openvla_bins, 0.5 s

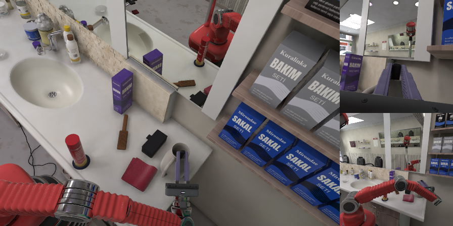R 53 178 887, 4 -95 32, 98 9 15, 23. Camera 1853, 17 -60 -78

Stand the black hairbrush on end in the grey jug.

128 128 128 128 129 128 80
